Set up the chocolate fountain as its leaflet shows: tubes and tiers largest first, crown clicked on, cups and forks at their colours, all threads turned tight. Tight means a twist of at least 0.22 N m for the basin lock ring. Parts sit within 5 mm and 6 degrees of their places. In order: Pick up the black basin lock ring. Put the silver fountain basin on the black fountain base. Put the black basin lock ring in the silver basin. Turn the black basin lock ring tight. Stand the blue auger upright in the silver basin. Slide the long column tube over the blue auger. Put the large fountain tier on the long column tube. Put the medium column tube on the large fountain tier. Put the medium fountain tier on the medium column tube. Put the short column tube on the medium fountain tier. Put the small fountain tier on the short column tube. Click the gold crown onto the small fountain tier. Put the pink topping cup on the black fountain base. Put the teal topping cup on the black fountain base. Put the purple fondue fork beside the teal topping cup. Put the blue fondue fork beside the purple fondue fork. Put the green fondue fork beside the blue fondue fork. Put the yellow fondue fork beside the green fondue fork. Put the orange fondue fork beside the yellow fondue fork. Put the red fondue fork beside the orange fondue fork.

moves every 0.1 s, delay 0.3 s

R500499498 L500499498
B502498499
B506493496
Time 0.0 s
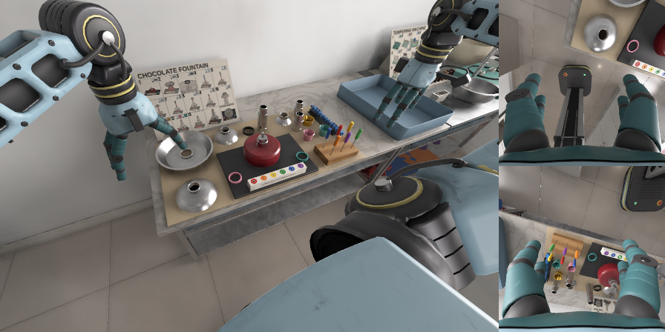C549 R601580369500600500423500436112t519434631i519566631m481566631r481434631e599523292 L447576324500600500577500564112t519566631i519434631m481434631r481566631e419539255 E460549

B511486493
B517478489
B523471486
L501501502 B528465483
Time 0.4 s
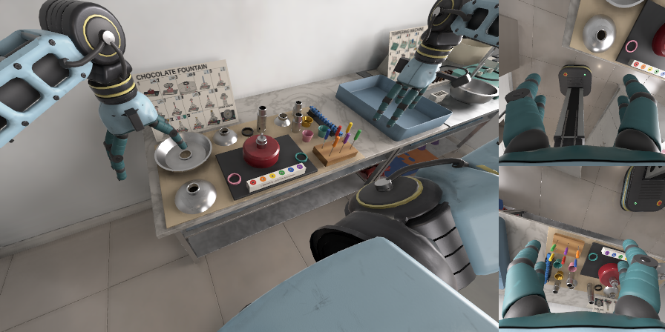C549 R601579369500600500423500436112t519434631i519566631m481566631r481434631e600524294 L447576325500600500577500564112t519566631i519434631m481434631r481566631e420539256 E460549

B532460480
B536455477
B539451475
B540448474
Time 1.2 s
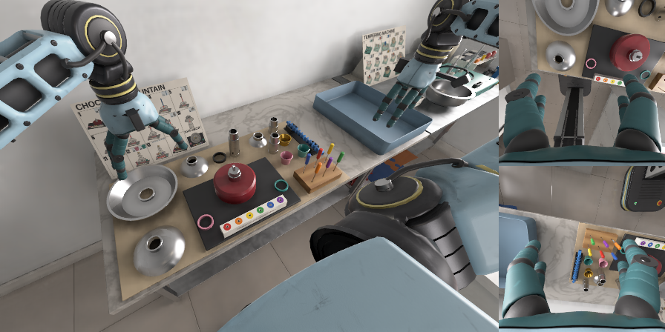C549 R601580369500600500423500436112t519434631i519566631m481566631r481434631e600523292 L447576324500600500577500564112t519566631i519434631m481434631r481566631e420539255 E460549

B540448474
B538452476
B535456478
B530461481
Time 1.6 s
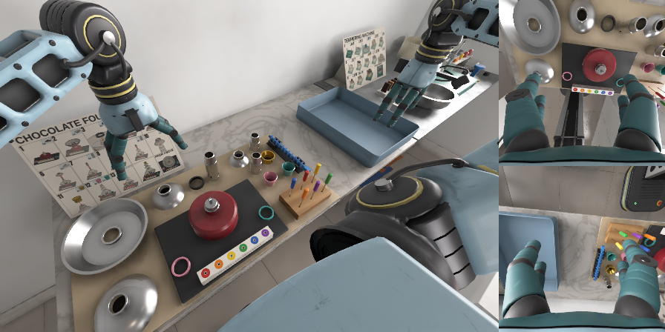C549 R601580368500600500423500436112t519434631i519566631m481566631r481434631e600523291 L447576324500600500577500564112t519566631i519434631m481434631r481566631e419539254 E460549

R499498497 B526467484
B521474487
B516480490
B510487493
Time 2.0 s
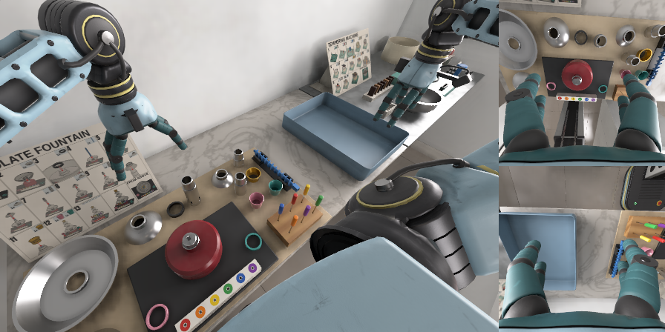C549 R601580368500600499423500436112t519434631i519566631m481566631r481434631e599523290 L447576323500600500577500564112t519566631i519434631m481434631r481566631e419539253 E460549

B505495497
hold
hold
hold
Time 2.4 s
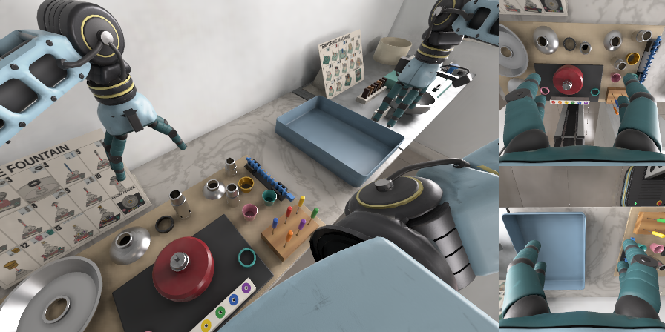C549 R601580368500600499423500436112t519434631i519566631m481566631r481434631e599523290 L447576323500600500577500564112t519566631i519434631m481434631r481566631e418539253 E460549

hold
hold
hold
hold
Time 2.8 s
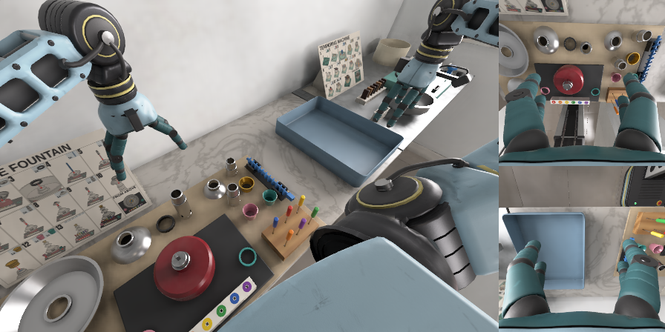C549 R601580369500600500423500436112t519434631i519566631m481566631r481434631e600523292 L447576324500600500577500564112t519566631i519434631m481434631r481566631e419539255 E460549

hold
E507501
E529504
E561508
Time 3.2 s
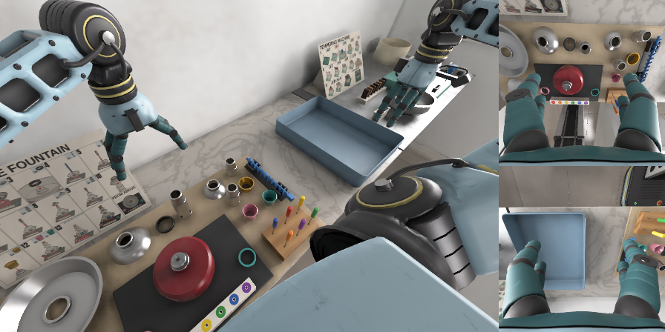C549 R601580369500600500423500436112t519434631i519566631m481566631r481434631e599523292 L447576324500600500577500564112t519566631i519434631m481434631r481566631e419539255 E460549

E593512
E611515
E611515
E591512
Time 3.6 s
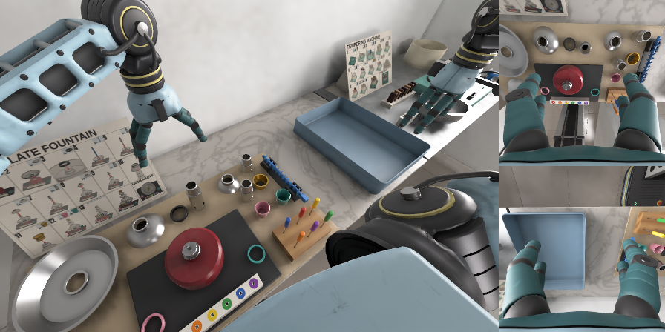C551 R627579345500600500412500453112t519434631i519566631m481566631r481434631e610523270 L468576333500600500588500547112t519566631i519434631m481434631r481566631e426539271 E472551

E557507
hold
hold
hold
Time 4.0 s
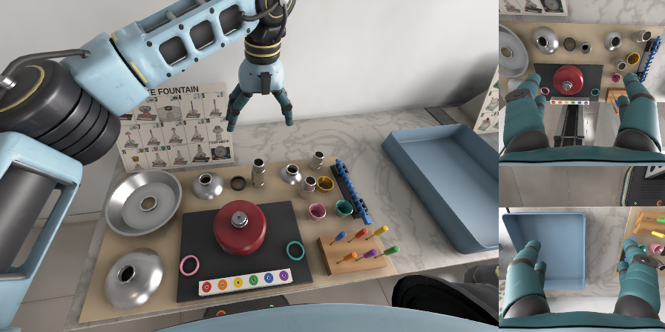C554 R663578284500600500400500492112t519434631i519566631m481566631r481434631e617522223 L512575338500600500600500508112t519566631i519434631m481434631r481566631e449538298 E495554

hold
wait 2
L490505498500495500500t500494500i500506500m500506500r500494500
L480511498500489500500t500488500i500512500m500512500r500488500
L468519498500482500500t500488500i500512500m500512500r500488500
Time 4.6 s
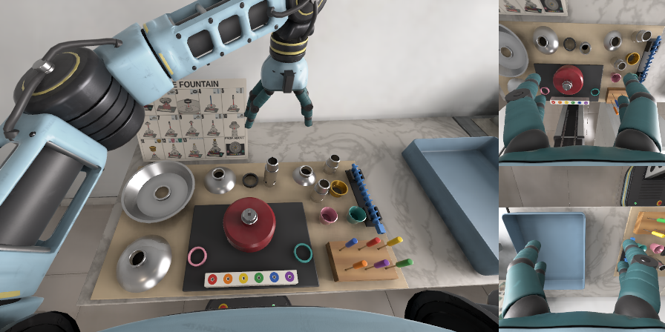C554 R664578279500600500400500496112t519434631i519566631m481566631r481434631e616522219 L515574337500600500600500504112t519566631i519434631m481434631r481566631e451538300 E497554

L459524498500477500500t500489500i500511500m500511500r500489500
L451529497500472500500t500489500i500511500m500511500r500489500
L446532497500469500500t500489500i500511500m500511500r500489500
L443534497499467500500t500489500i500511500m500511500r500489500
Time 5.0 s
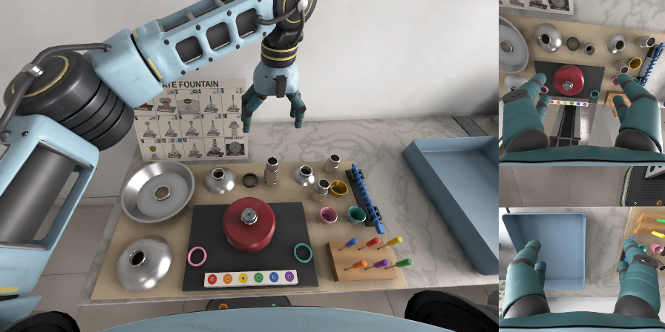C554 R664578279500600500400500496112t519434631i519566631m481566631r481434631e616522219 L509579337500600500598500517093t519554631i519445631m481445631r481555631e441541301 E497554

L441535497499466500500t500496500i500510500m500510500r500490500
L441536496499466500500t500496500i500504500m500504500r500496500
L441535496499466500500t500497500i500504500m500504500r500496500
L441535496499466500500t500494499i500508499m500508499r500492499
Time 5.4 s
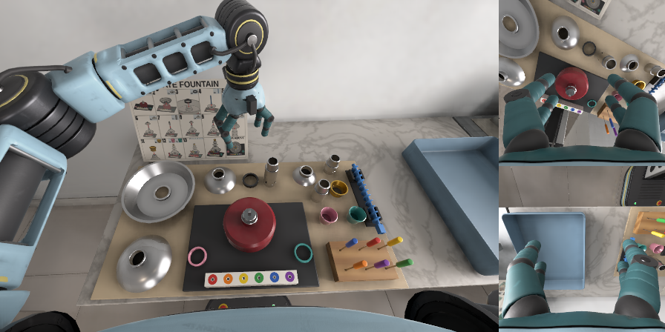C554 R665578279500600500400500496112t519434631i519566631m481566631r481434631e616522219 L492589337500600501586499550067t519541631i519457631m481457631r481543631e423547300 E497554

L441535497499466501500t500498500i500502500m500502500r500498500
L441536497500467501500t500492499i500512498m500512498r500488498
L441536497500467501500t500501500i500498500m500498500r500502500
L441536496500468500500
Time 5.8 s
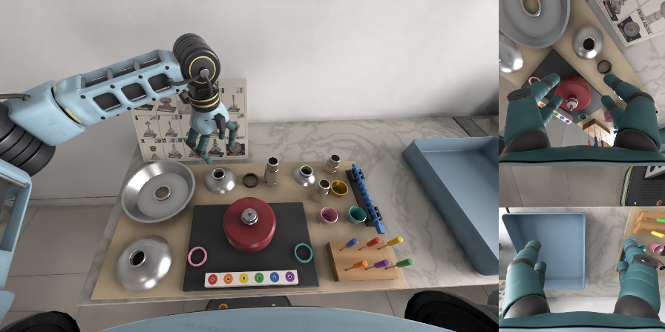C554 R665578279500600500400500496112t519434631i519566631m481566631r481434631e617522219 L473601336501600500560499580056t519536631i519464631m481464631r481536631e406553293 E497554

L442537496499469500500
L444538497500469500500
L446541497500469501500
L448544497500467501500
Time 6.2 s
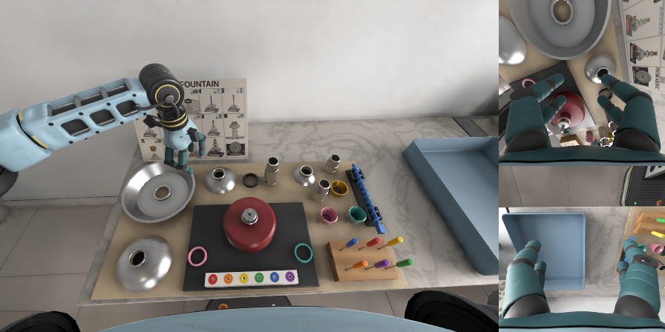C554 R665578279500600500400500496112t519434631i519566631m481566631r481434631e617522219 L453613336501600500526500597055t519536631i519465631m481465631r481535631e394558284 E497554

L451546497500466501500
L457545498500466500500
L464543498500469500500
L473538498501473500500
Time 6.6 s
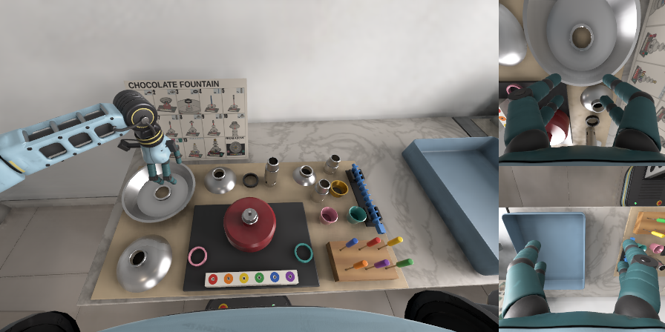C554 R665578279500600500400500496112t519434631i519566631m481566631r481434631e617522219 L436627335500600500489500599057t519537631i519463631m481463631r481537631e387562276 E497554

L481531498501478501500
L489519498501486501500
hold
hold
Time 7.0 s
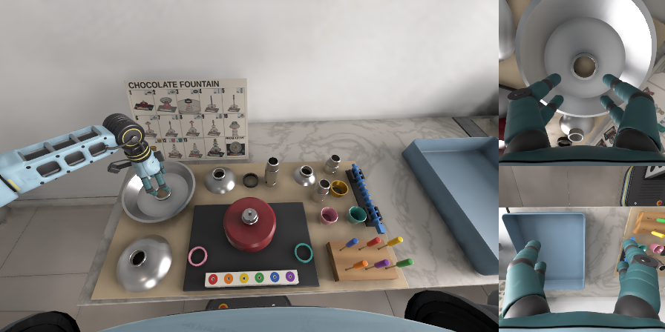C554 R665578279500600500400500496112t519434631i519566631m481566631r481434631e617522219 L425641335501600500456501590058t519537631i519463631m481463631r481537631e385566272 E497554

hold
L499500499
hold
hold
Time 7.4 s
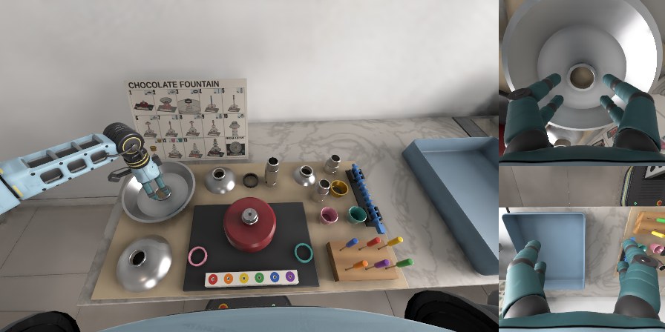C554 R665578279500600500400500496112t519434631i519566631m481566631r481434631e617522219 L423645335500600500448500585058t519537631i519463631m481463631r481537631e385567272 E497554

hold
hold
L499499499
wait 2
R499501500500499500500
R496506503500496501500
R492516509501490504500
R485529518501482507500e511519510
R476542528502472510500e515529515
R464553539503462513500e517536522
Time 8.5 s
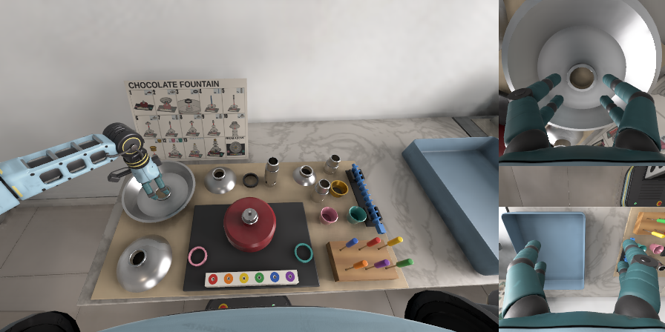C554 R664579279499600500400499494112t519434631i519566631m481566631r481434631e618523220 L423645335500600500448500585058t519537631i519463631m481463631r481537631e385567272 E497554

R450560550506453515500e518544530
R434563560508444516500e516548540
R417561569512435516500e512549550
R399555575515427516500e505549561
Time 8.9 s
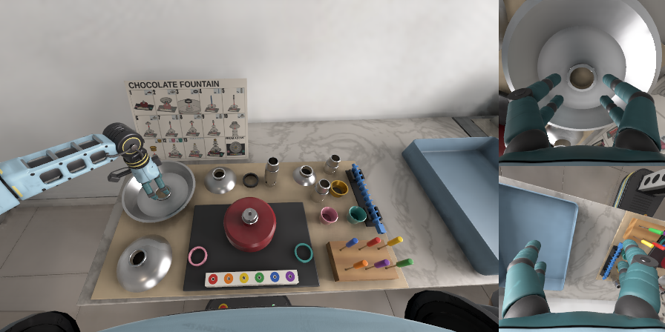C554 R656594290487599500409488461112t519434631i519566631m481566631r481434631e623534227 L423645335500600500448500585058t519537631i519463631m481463631r481537631e385567272 E497554

R383546577519421516500e498548569
R368534575522415515500e487543578
R357521569526411514500e476533582
R350506560528407512500e465521584
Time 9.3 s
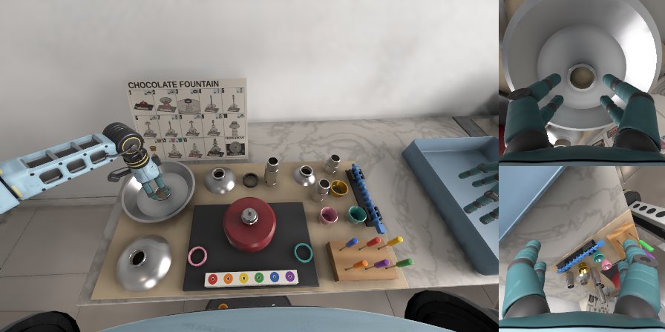C554 R628614313470595495464484408112t519434631i519566631m481566631r481434631e626550245 L423645335500600500448500585058t519537631i519463631m481463631r481537631e385567272 E497554

R349494547529406510500e455509583
R352486532530406507500e445498581
R360481518529408505500e440489571
R372479505527411502500e435481562
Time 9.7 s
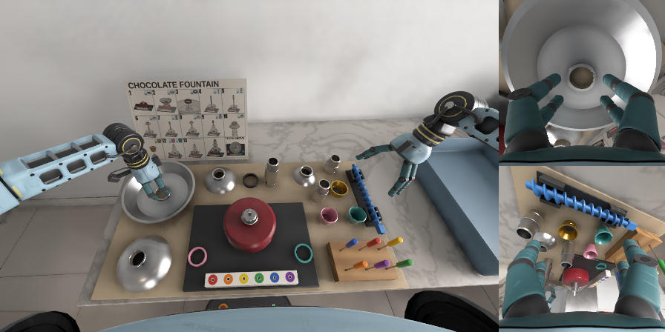C554 R582621335465592486561511422112t519434631i519566631m481566631r481434631e616560272 L423645335500600500448500585058t519537631i519463631m481463631r481537631e385567271 E497554

R387479495525417499500e435475551
R402480488522423497500e436472540 Le501501501
R418483484519431495500e440473530
R434487483516440494500e447475521
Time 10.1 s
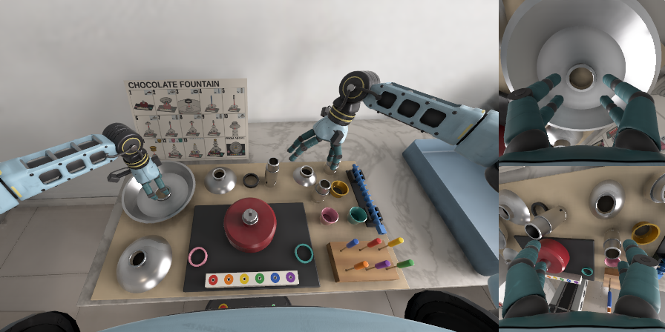C554 R537616342478596484595525520112t519434631i519566631m481566631r481434631e596555294 L423645335500600500448500585058t519537631i519463631m481463631r481537631e385567271 E497554

R449490484513451494500e455479514
R463493486510462495500e464483509
R475495489507473496500e474487505
R487497493504484497500 L501499499
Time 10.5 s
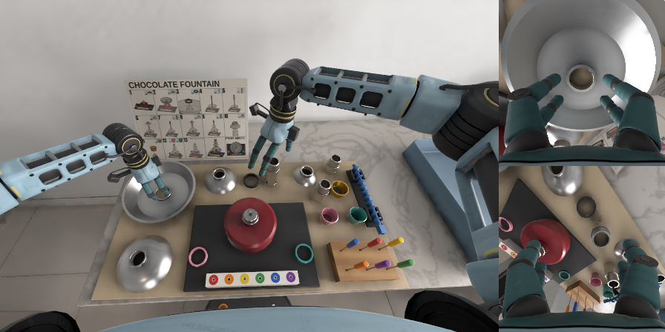C554 R511611338494600493552509585112t519434631i519566631m481566631r481434631e578546303 L423645335500600500448500585058t519537631i519463631m481463631r481537631e386567271 E497554

R495499496
hold
hold
hold
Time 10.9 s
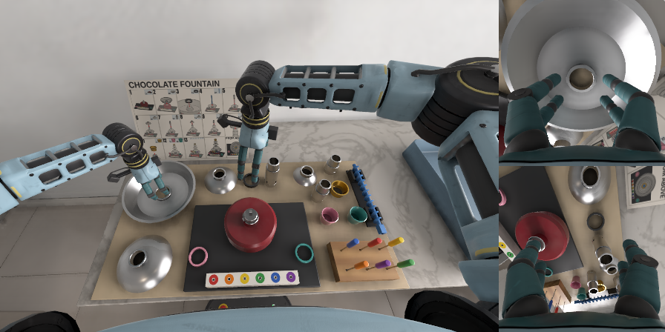C554 R502609335500600500524500597112t519434631i519566631m481566631r481434631e572542304 L423645335500600500448500585058t519537631i519463631m481463631r481537631e386567271 E497554

hold
R501499498
R502499498
R502499498
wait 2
R501507506t500504500i500495500m500496500r500505500
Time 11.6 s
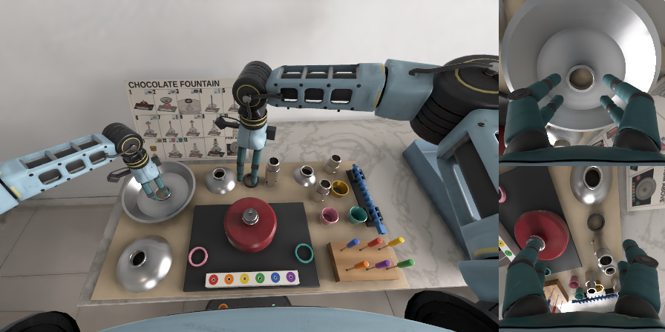C554 R502609335500600500524500597112t519434631i519566631m481566631r481434631e572542304 L423645335500600500448500585058t519537631i519463631m481463631r481537631e386567271 E497554

R500516513t500512500i500488500m500488500r500512500
R500529518t500512500
R499540519t500511500i500489500m500489500r500511500
R499550517t500511500i500489500m500489500r500511500
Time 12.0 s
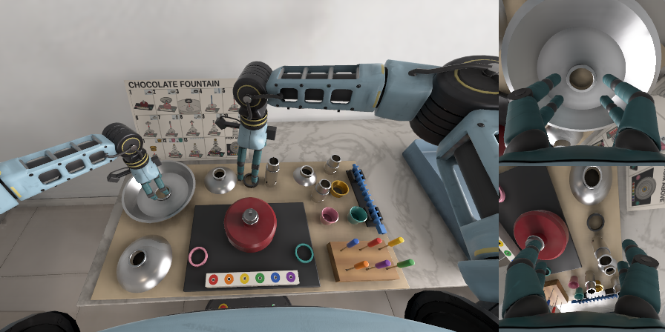C554 R502611337500600500524500597106t519439631i519561632m481561632r481439632e571543305 L423645335500600500448500585058t519537631i519463631m481463631r481537631e385567271 E497554

R500556516t500511500i500489500m500489500r500511500
R501556513t500504500i500490500m500490500r500510500
R501551511t500505500i500491500m500491500r500509500
R500542508i500497500m500497500r500503500
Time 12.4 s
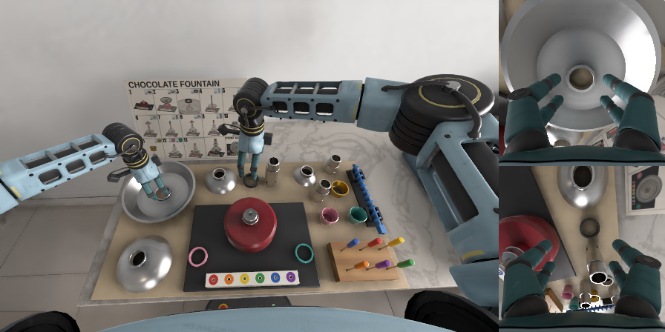C554 R502626343501600499524501597077t519454631i519548632m481548632r481452632e566552306 L423645335500600500448500585058t519537631i519463631m481463631r481537631e386567271 E497554

R500533506t500508499i500490499m500490499r500510499
R500521504501499501500t500518498i500475496m500475496r500525496
Rt500499500i500501500m500501500r500499500
Rm500508500
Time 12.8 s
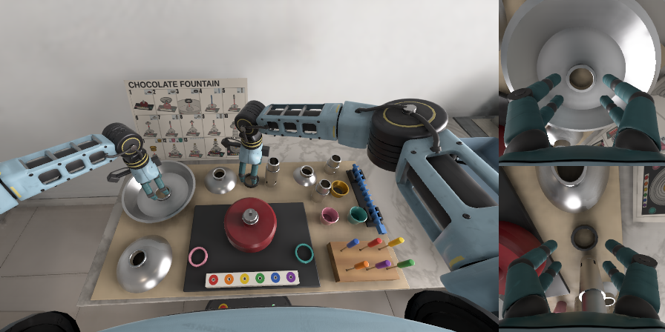C554 R502641346501600499524501597064t519460631i519540631m481540631r481460631e561560306 L423645334500600500448500585058t519537631i519463631m481463631r481537631e386567271 E497554

Ri500514501r500486501
hold
hold
L501500499
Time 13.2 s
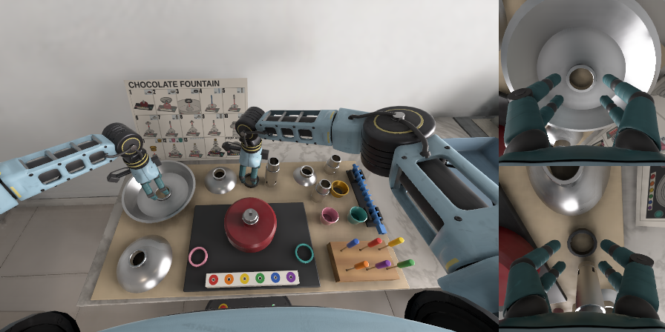C554 R502644347500600500523500597062t519460631i519538631m481538631r481462631e560562305 L423645334500600500448500585058t519537631i519463631m481463631r481537631e386567271 E497554

L501503499
L502505499
L502506499
L502506499
L502506499
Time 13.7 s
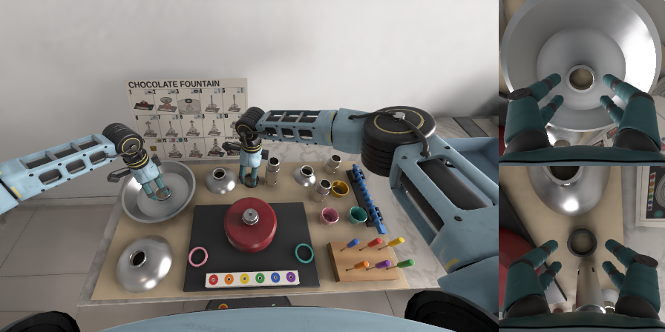C554 R501644347500600500523500597065t519459631i519541631m481540631r481459631e560562305 L423645334500600500448500585058t519537631i519463631m481463631r481537631e386567271 E497554

L502507499e503500504
L502507499
L501506499
L501506499
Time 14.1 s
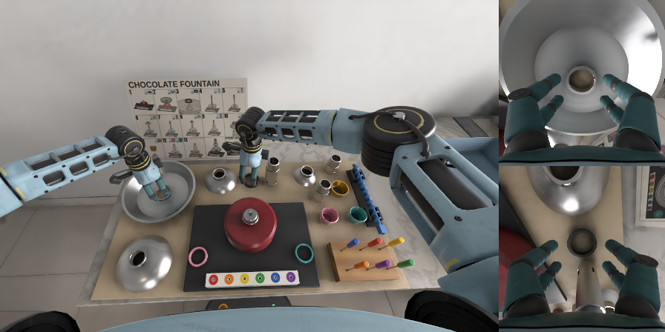C554 R501644347500600500523500597065t519459631i519541631m481541631r481459631e560562305 L423648334500600500448500585058t519537631i519463631m481463631r481537631e386568272 E497554

L501506499
L501507499
L501507499
L501507499
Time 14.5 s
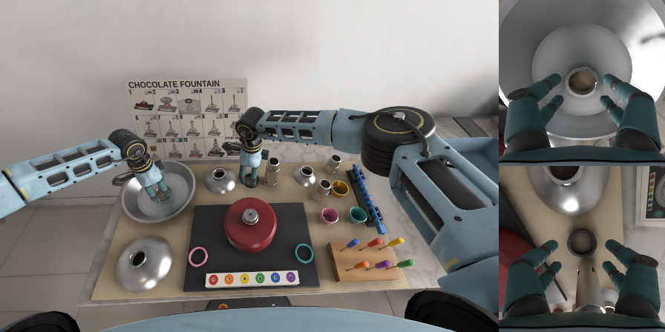C554 R501644347500600500523500597065t519459631i519541631m481541631r481459631e560562305 L423650334500600500448500585058t519537631i519463631m481463631r481537631e387568272 E497554

L501507499
L501506499500500500500
L501506499
L501506499
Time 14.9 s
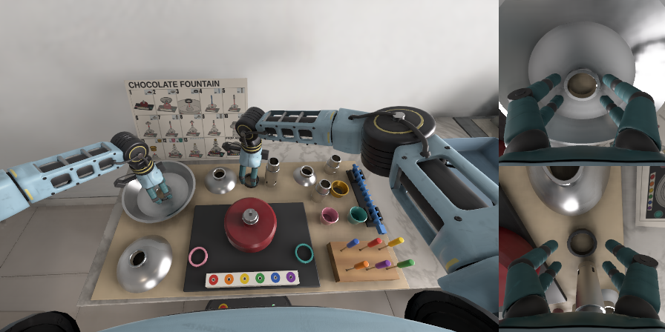C554 R501644347500600500523500597065t519459631i519541631m481541631r481459631e560562305 L423653334500600500448500585058t519537631i519463631m481463631r481537631e388569273 E497554

L501505499
L501499499
hold
hold
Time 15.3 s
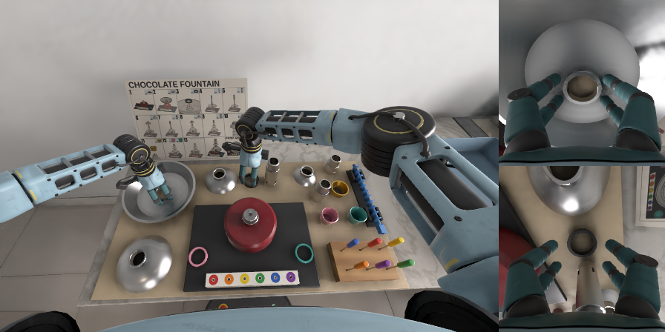C554 R501644347500600500523500597065t519459631i519541631m481541631r481459631e560562305 L424655335500600500448500585058t519537631i519463631m481463631r481537631e388570273 E497554

hold
hold
hold
R502507499
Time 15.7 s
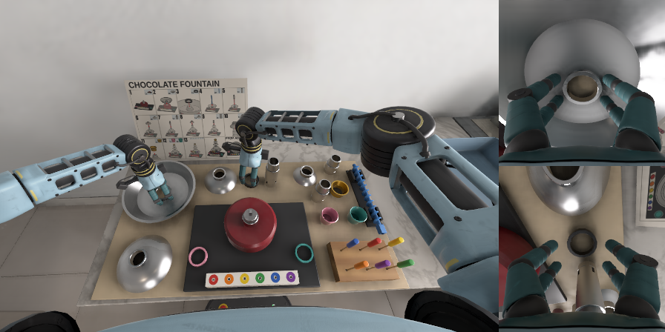C554 R501644347500600500523500597065t519459631i519541631m481541631r481459631e560562305 L424655335500600500448500585058t519537631i519463631m481463631r481537631e388570273 E497554

R502514499
R502520499500501500500
R502521499
R502522498
R501520499
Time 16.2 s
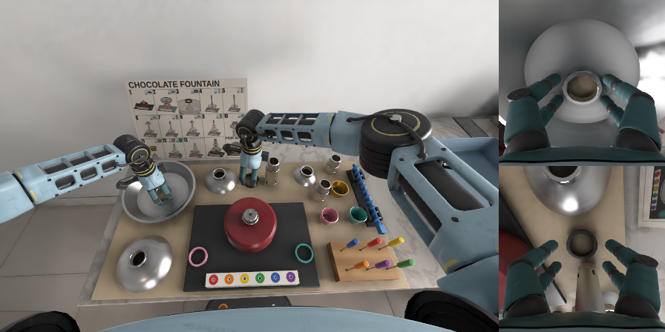C554 R502648347500600500523500597065t519459631i519541631m481541631r481459631e559564305 L424655335500600500448500585058t519537631i519463631m481463631r481537631e388570273 E497554

R501515498
hold
hold
hold
